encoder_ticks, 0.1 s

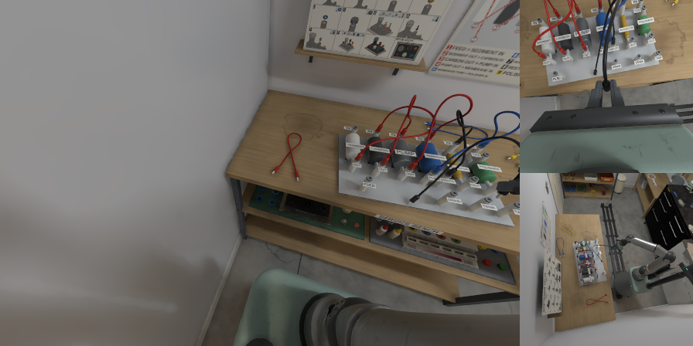R joints 30 -9 -16 121 29 45 -62, 383 -252 1063, 56 -3 -83, -3 -100 2, 14. Torso joints 420. Base. Camera 2 173 1422, 56 19 -80, 32 -95 0
2390,1946,1862,3427,2382,2562,1340,14,420,0,0,2048

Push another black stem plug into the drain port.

2363,1983,1829,3505,2528,2445,1200,0,420,0,0,2048
